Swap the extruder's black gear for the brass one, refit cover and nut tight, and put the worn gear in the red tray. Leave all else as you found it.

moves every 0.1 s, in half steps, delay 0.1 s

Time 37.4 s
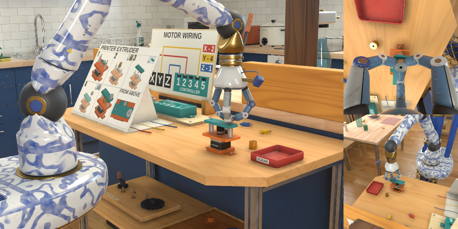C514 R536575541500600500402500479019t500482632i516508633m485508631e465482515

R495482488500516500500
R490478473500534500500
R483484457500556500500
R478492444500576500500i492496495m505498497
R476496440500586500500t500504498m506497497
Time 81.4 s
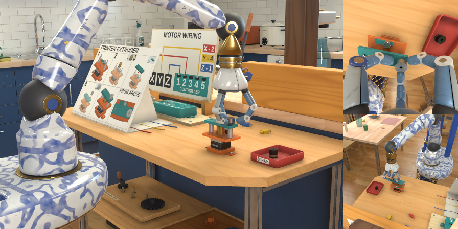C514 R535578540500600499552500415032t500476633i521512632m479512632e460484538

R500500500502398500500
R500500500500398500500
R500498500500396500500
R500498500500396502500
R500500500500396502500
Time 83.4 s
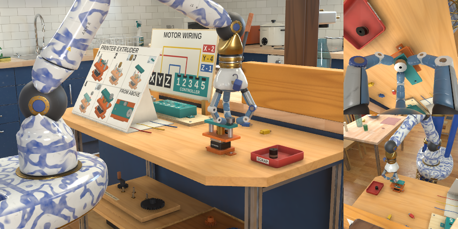C514 R536577541500600500403500526032t500476633i521512632m479512632e464482518

R500500498500440500500
R500500500500478500500
hold
hold
R500500500500498500500t500504500i498499500m502499500
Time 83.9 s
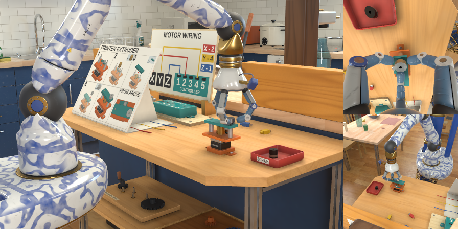C514 R536577541500600500400500499032t500476633i521512632m479512632e465482517

R498500500500496500500t500506500i496498500m504498500
R498500500500496500500i496498500
R500500500t500504500i496498500m504498500
Rt500498499i496498500m504498500
R500500500500506500500i496498500m504498500
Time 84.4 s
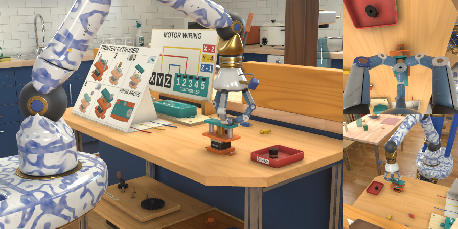C514 R536577541500600500400500496022t500481633i517509633m484509632e465482516

R500500500500532500500t500500499i499500500m500501500
R500500500500562500500t500503499i497499498m502499498
R500500500500586500500t500506498i494497496m505497496
R500500500500600498500t500506498i493496495m507495496
R500498500498606498500m506495496
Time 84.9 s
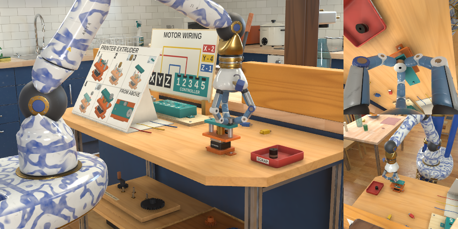C514 R535577541500600500411500546020t500481632i515508632m485510632e464482518

R500498500500608500500t500504498
R500498500500608500500
R500498498500608500500i495497497
R500498498500608500500
R500498498500610500500
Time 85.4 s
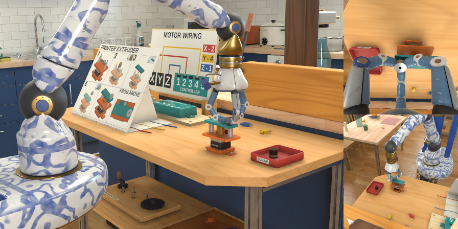C514 R536577541500600500503500600019t500482632i514508632m486510632e463482524

R500500498498610500500
R498500498498608500500
R498498498500608500500
R498498498500608500500
R498500498500610498500
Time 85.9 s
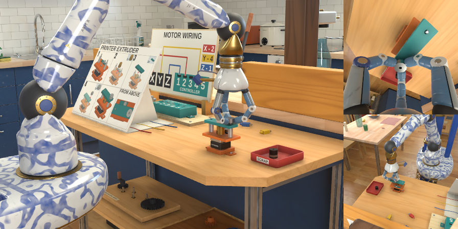C514 R536577541500600500587500549019t500482632i515509632m486510632e462482529

R498500498500610498500e492502525
R498498498500608500500
R498500500500608500500
R498500500500608500500
R498498500500608500500
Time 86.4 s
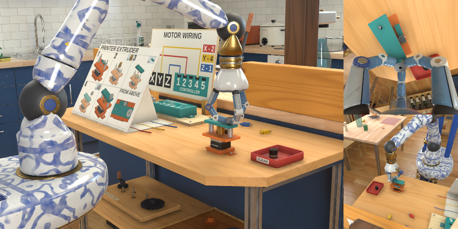C514 R536577540500600500587500451019t500482632i515508632m486510632e461483535

R498500500498608500500
R498500500498610500500
R498498500500608500500
R498498502500608498500
R498500502500610498500
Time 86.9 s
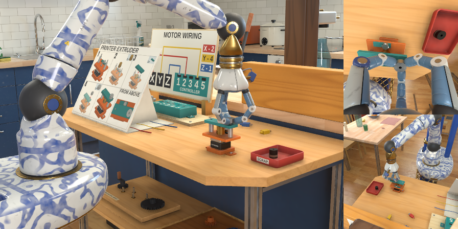C514 R536578540500600500503500400019t500482632i515508632m486510632e460485541

R498500502500608500500
R500500502500608500500
R500500502498608500500t500505497m504494497
R500498500498608500500
R500500500500600500500
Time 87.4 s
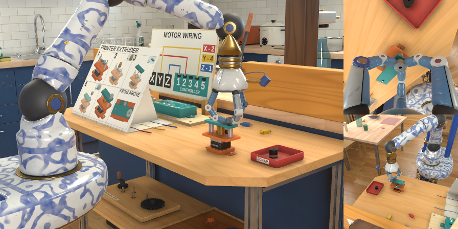C514 R535578540500600500416500445019t500482632i515508632m486510632e459488549

R500500502500562500500
R500498500500522500500
hold
hold
R500498500500496500500t500503498i497498498m502497498
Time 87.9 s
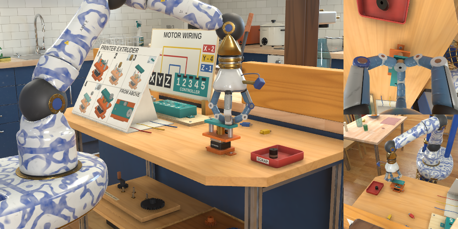C514 R535578540500600500404500471019t500482632i515508632m486509632e459489551

R500498500500492500500t500501499i499499499m501499499
R500498500500480500500t500499500i501500500m499500500
R500498500500464500500t500499500i501500500m499501500
R500500500500434500500t500498500i502501500m499501500
R500500500500406500500t500498500i502501500m498501500
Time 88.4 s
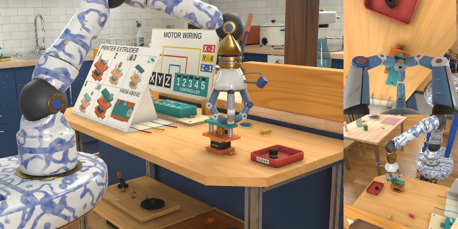C514 R535578540500600500417500444023t500480632i517510633m484510632e459488548

R500498500500392500500t500496500i504502500m497502500
R500498500500390500500i503501500
R500500500500390500500t500498500i503501500m497501500
R500500500500390500500
R500500500500390500500m498500500
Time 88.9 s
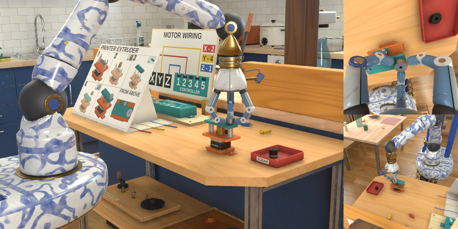C514 R536577540500600500506500400031t500476632i520511633m481512632e460485540

R500500500500390500500
R500500500500390502500
R500498500500390502500
R500500500500390500500t500500501
R500500500502392500500
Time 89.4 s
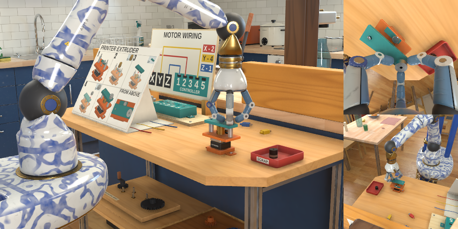C514 R536577540500600500589500455032t500476632i521512633m480512632e461483534

R500498500502390502500
R500498498500390502500
R500500500500390500500
R500500500500390500500
R500500500500390500500
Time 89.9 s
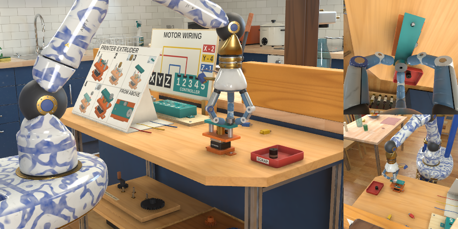C514 R535577540500600500589500545032t500476633i521512633m480512632e462482530

R500500500500390502500
R500500500500390502500
R500500500502390500500
R500498500502390500500
R500498500500390500500
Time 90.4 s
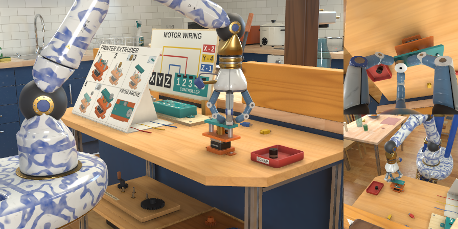C514 R535577540500600500496500600032t500476633i521512633m480512632e463482523

R500500500500390500500
R500500500500390502500
R500500500500390502500
R500500500500390500500
R498500500502390500500
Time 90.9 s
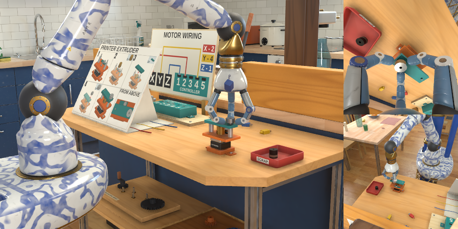C514 R536577540500600500411500546032t500476633i521512633m480512632e464482519

R500500500502398500500
R500500500500436500500
hold
hold
hold
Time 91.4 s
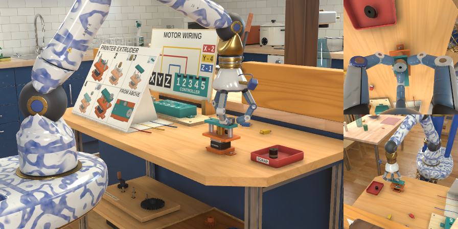C514 R535577541500600500400500499032t500476633i521512633m480512632e465482516

R502498500500498500500t500503500i497499500m502499500
R502498500500494500500t500505500i496498500m504497500
Rt500505500i496498500
Rt500504500i496498500m504497500
Rt500504500i496498500m504498500
R498500500500506500500t500498500i496498500m504498500
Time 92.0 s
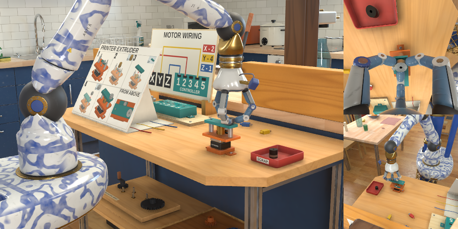C514 R536577541500600500400500497022t500481633i516509633m483509633e465482516

R498500500500532500500t500500498i498499498m502499498
R500502500500560500500t500503497i495498496m505498496
R500502498500586500500t500507496i493497495m506496495
R500500500500602500500t500505497
R500498500498608500500
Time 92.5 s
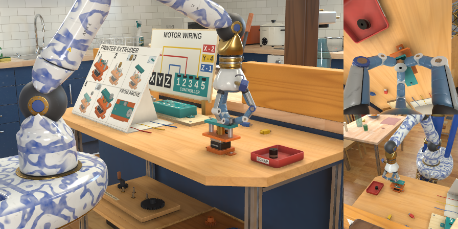C514 R536577540500600500411500546019t500482632i515508632m485509632e464482519

R500498500498608500500t500504498
R500498500500608498500
R500498500500608498500
R500498500500610500500
R500498498500610500500
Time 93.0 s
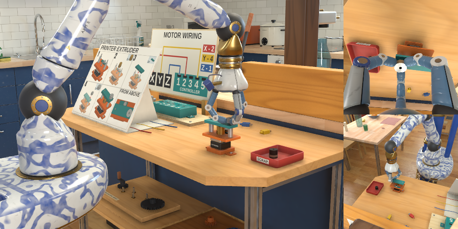C514 R536577541500600500493500600019t500482632i515508632m485509632e463482524

R500498498500608500500
R500500498500608500500i493498496m505494496
R500500498498608500500
R500498500498608500500e496502526
R500498498500608500500
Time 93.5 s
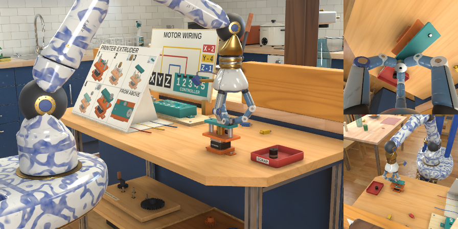C514 R536577541500600500581500558019t500482632i515508632m485509632e462482529

R500500498500610498500
R500500498500608500500
R500498498500608500500
R500498498500608500500
R498500498500608498500
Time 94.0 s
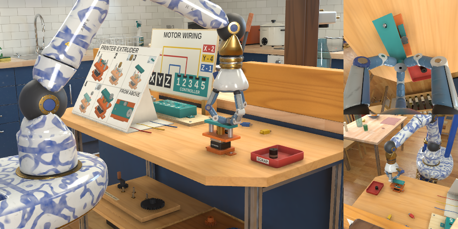C514 R536578540500600500592500460019t500482632i515508632m485508632e461483535

R498500498498608500500
R498498500500610500500
R500500500500610500500
R498500500500608500500
R498500500498608500500
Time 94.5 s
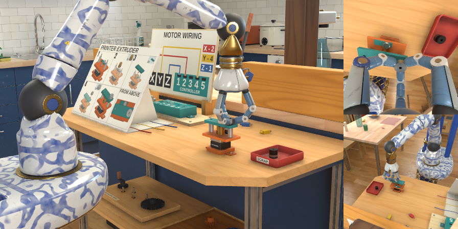C514 R536578540500600500513500401019t500482632i515508632m485508632e460485541

R498498500498608500500
R500498500500608498500
R500500500500608498500e495514536
R500500500500608500500i494499497m505494496
R500500502498602500500
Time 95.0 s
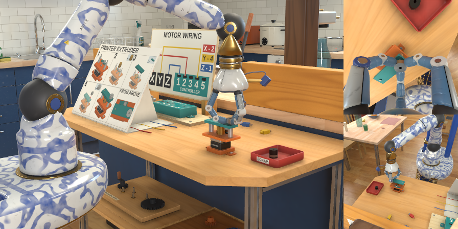C514 R536578540500600501422500437019t500482632i515508632m484508632e459488549

R500498502498562500500
R500498502500522500500
hold
hold
R500498500500496500500t500503499i495499498m504496497
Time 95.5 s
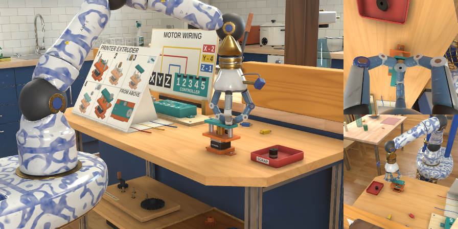C514 R536578540500600500404500472019t500482632i515508632m484508632e459489552

R500498500500490500500t500501499i498499499m502498499
R500498502500478500500t500499500i501500500m499500500
R500498502500464502500t500499500i501500500m499501500
R500498500500434502500t500498500i502501500m498501500
R500500498500406500500t500497500m498502500
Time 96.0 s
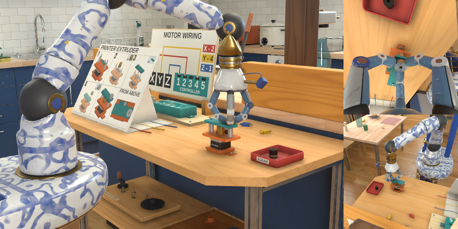C514 R536578540500600500413500451022t500480632i516510633m483508632e459488549

R500500498500392500500t500496499i503502499m497502499
R500500500500390500500t500497500m498502500
R500500500500390500500i503501500m498501500
R500498500500390500500m499501501
R500500500500390500500
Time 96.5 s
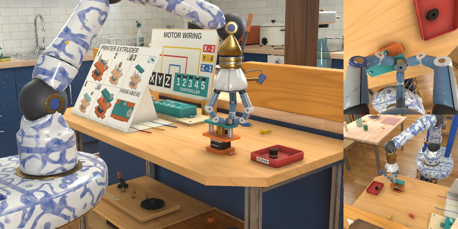C514 R536578540500600500496500400030t500476632i520511632m480511632e460485541

R500500500502390500500
R500500500502390502500i501501500m500501500
R500498498500390500500
R500500500500392500500
R500500500500390502500
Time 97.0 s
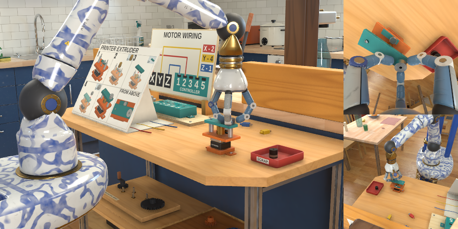C514 R536578540500600500584500446032t500476632i521512632m480512633e461483534

R500500500500388502500
R500498500502390500500
R500498500502390500500
R500500500500390502500
R500500500500390502500
